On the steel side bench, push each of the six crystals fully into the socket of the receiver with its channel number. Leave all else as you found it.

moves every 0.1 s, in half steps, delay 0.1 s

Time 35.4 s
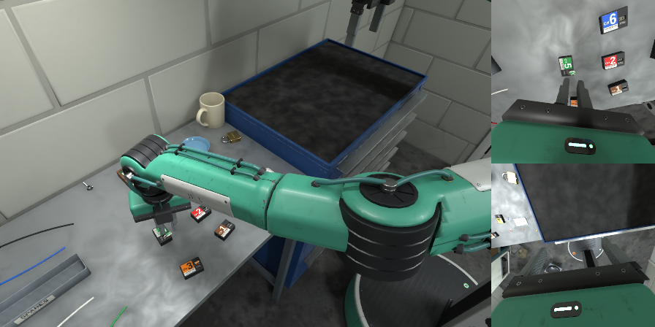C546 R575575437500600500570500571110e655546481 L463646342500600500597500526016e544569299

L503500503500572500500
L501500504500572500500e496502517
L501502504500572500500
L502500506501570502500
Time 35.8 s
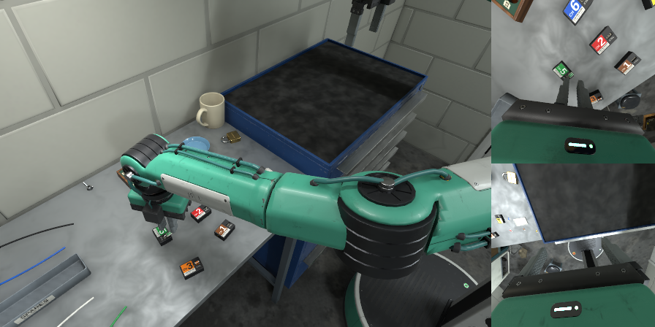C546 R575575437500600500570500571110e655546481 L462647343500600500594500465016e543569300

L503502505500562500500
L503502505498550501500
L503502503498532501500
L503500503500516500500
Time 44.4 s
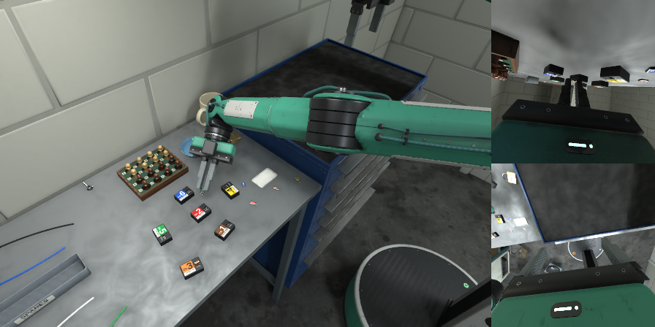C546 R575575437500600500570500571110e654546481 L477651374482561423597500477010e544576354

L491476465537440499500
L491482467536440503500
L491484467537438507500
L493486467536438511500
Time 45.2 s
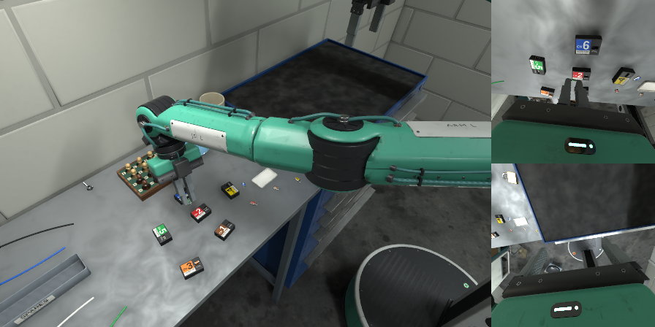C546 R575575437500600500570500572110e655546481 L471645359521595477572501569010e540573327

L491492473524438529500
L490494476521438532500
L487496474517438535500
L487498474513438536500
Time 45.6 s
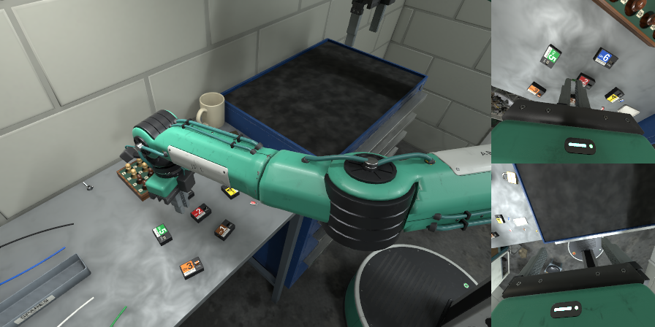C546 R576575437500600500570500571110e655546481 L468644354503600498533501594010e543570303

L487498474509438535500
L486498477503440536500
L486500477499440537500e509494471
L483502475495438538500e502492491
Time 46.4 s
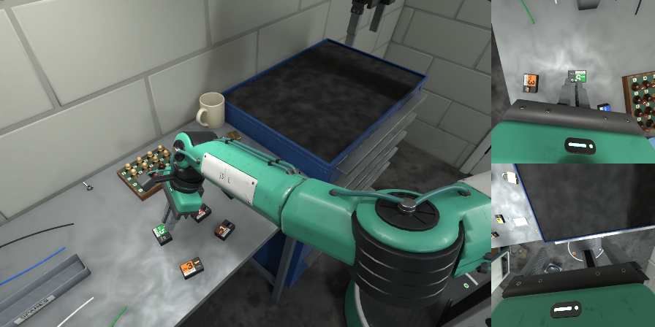C546 R576575437500600500570500571110e655546481 L461646344462590479452500588010e546569291

L500506494496486507500
L501502498499494502500
hold
hold
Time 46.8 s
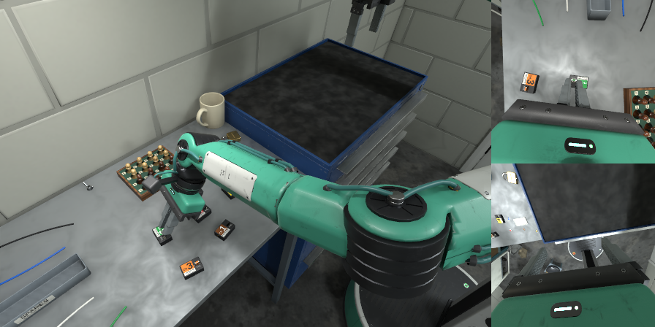C546 R576575437500600500570500571110e655546481 L460648343460587472444500583010e545570294

L504498499
hold
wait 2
L503508503498496501500
L503518505498492499500
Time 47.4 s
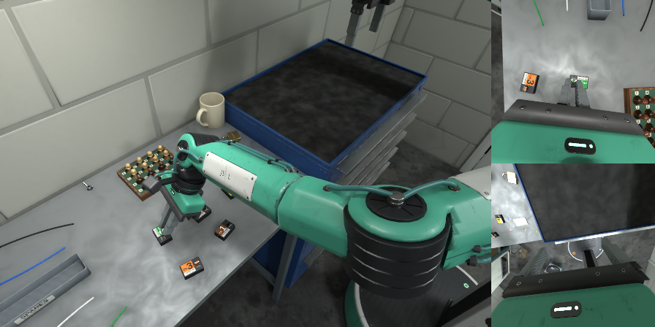C546 R576575437500600500570500571110e655546481 L460648343460587472444500583010e545570294

L503516505
L504508501500498500500
L504502499
hold
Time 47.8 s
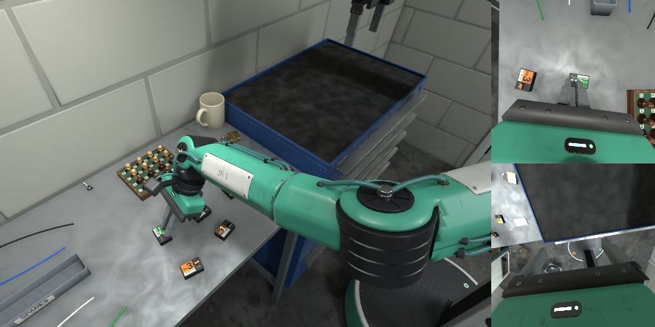C546 R575575438500600500570500571110e655546481 L460652343461587470441502581010e544571297

hold
hold
hold
L501500498500508500496
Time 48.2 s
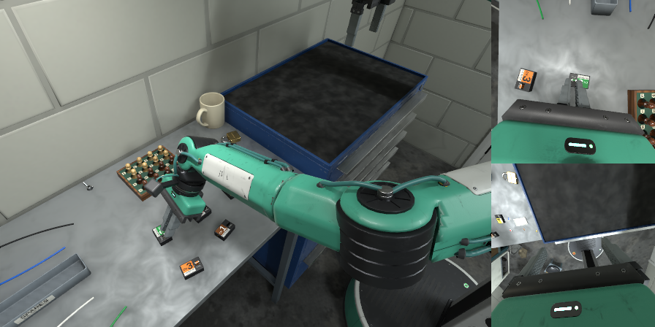C546 R575575437500600500570500571110e655546481 L460652343461587470441502581010e544571297

L501502498502514499500
L503502497502510499500
L504504499
L502504501500498500500
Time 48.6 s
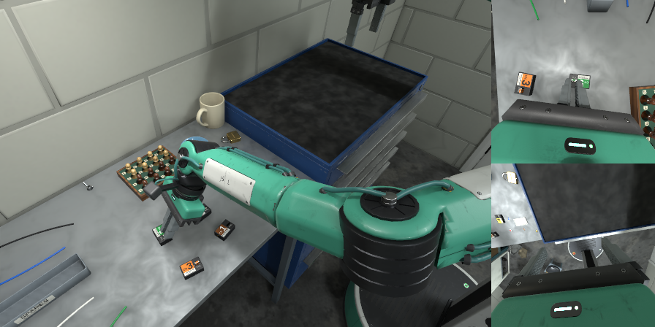C546 R576575437500600500570500571110e655546481 L460653343460588473446501584009e545572295

L502502501500494500500
L502504501500490500500
L504504501500486500500
L504502499500484500500
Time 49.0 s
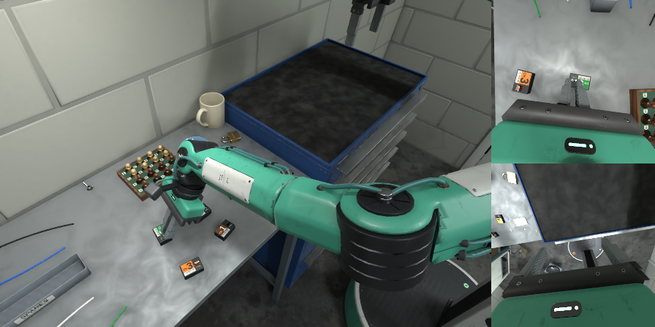C546 R576575437500600500570500571110e655546481 L460654343462587470440501580009e544572298

L504504499500486500500
hold
hold
hold
L503504497499504498500
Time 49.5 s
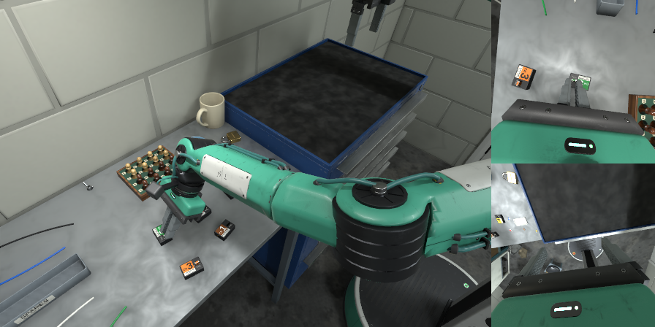C546 R576575437500600500570500571110e654546481 L460654343463587468436501577009e544573300

L503504497499510498500e499496502
L503504497500514500500
L503504497500514500500
L504504499499504498500
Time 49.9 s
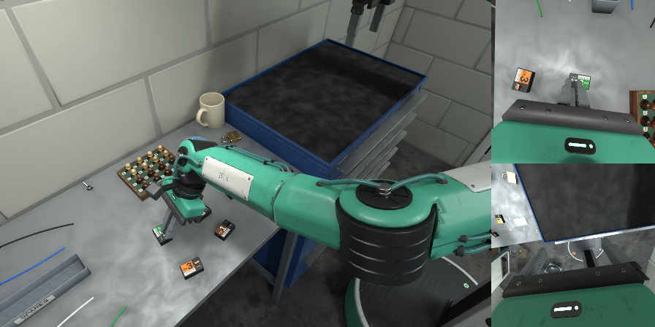C546 R576575437500600500570500571110e654546481 L460654343460587471443501582009e544572297

L504504499499492498500
hold
hold
hold
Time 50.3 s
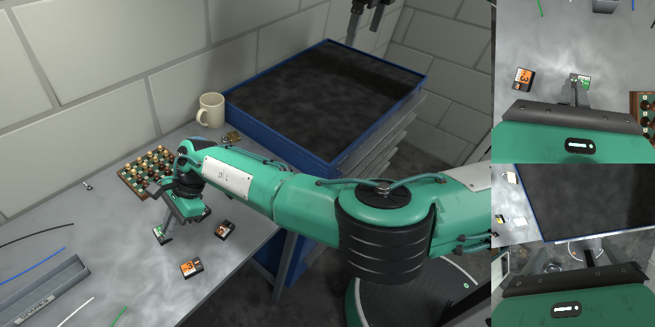C546 R576575437500600500570500571110e654546481 L460654343461587470440501580009e544572298

L506502498509500487500
L506502498518502475500
L506502498521502470500
L506500500521504470500
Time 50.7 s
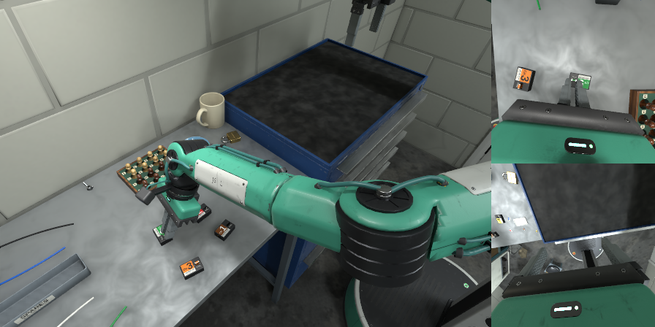C546 R576575437500600500570500571110e654546481 L460654343474594480441501581009e544572298

L507502502521504470500
L507504502521502470500
L506508500520500472500
L506510500516500475500
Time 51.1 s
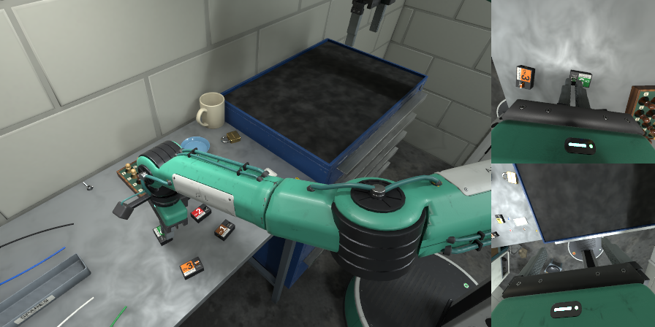C546 R576575437500600500570500571110e654546481 L461654344495600495442501582010e543575302

L506508500511500485500
hold
hold
L504504499499500498510
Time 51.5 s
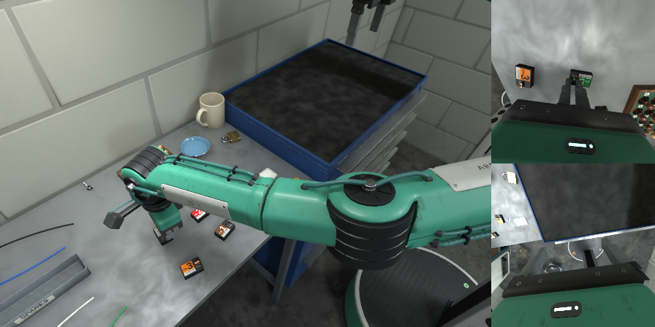C546 R576575437500600500570500571110e654546481 L461654344501600500442501582010e543576305

L504498499499500498506
L504486499
L508472500500502500500
L525470508501510502500e500480485
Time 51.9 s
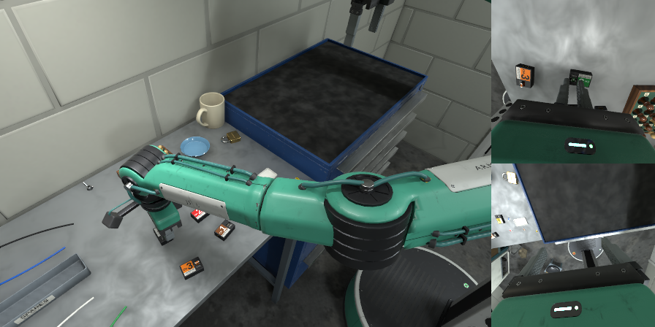C546 R575575437500600500570500571110e655546481 L461653344502600499443502582016e543576304

L545474523501520502500
L572480539500532500500
L596488552500544500500
L606492559500552500500
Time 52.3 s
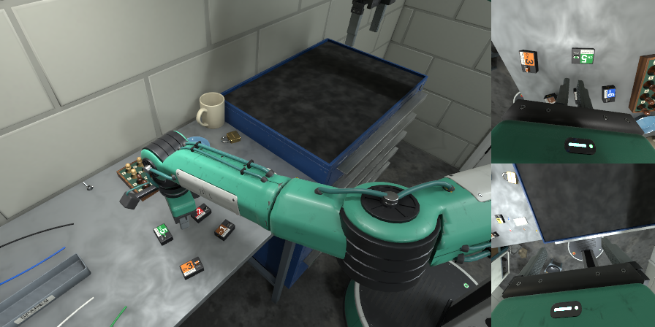C546 R576575437500600500570500571110e655546481 L475649352501600499463501593016e545571294

L609494561500554500500
L609496561500554500500e506494484
L609498561500552500500e501492496
L609500563500552500500
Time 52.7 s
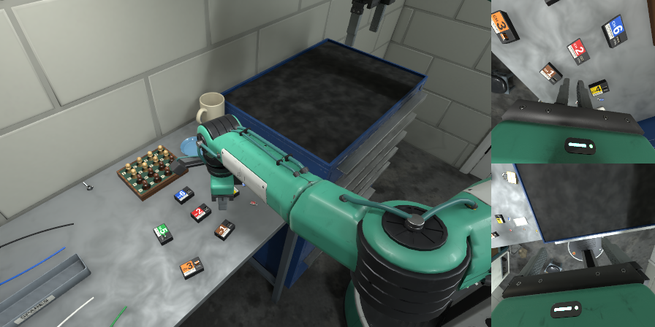C546 R576575437500600500570500571110e655546481 L498648365499600499502501600016e547570288

L609502563499554498500
L609502561499554498500
L609504561499554498500
L607506563500554500500e487504538
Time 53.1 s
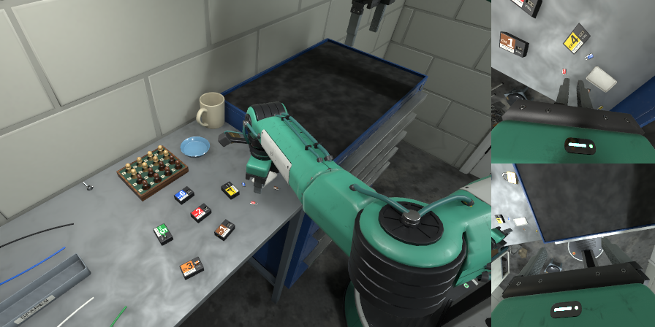C546 R576575437500600500570500571110e654546481 L521649378499600499542501591016e546571291

L605508562500552500500e485502547
L592510553500546500500e487504545
L573510541501536498500
L546508525501522498500
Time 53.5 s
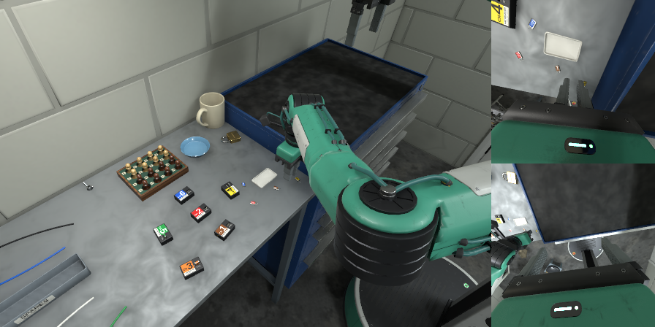C546 R576575438500600500570500571110e654546481 L540651390499600500570500571016e543572300

L524506512500510500500
L512502505500504500500
L504500501
hold
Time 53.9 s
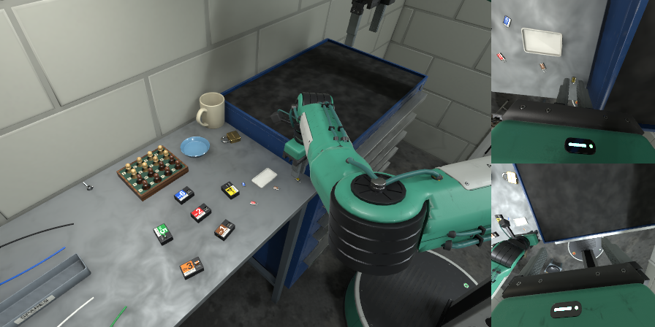C546 R575575437500600500570500571110e654546481 L543652392500600500574500568016e543572301

hold
hold
L504508501500502500500
L507518502499506498500
L506522500
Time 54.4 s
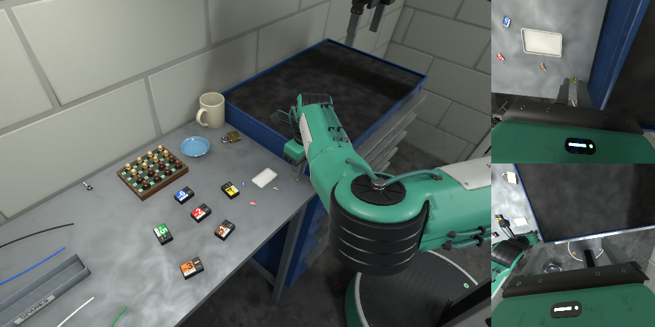C546 R576575437500600500570500571110e654546481 L543653392500600500574500567016e543573302

L505518497
L503512497
L503508497
L504508499
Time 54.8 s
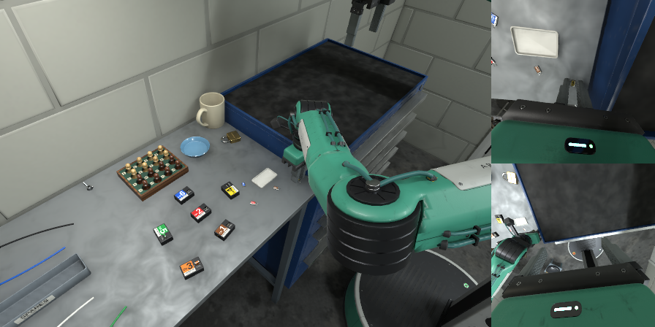C546 R575575437500600500570500571110e654546481 L543658391501600500575499566016e543574302

L502506499
hold
hold
hold
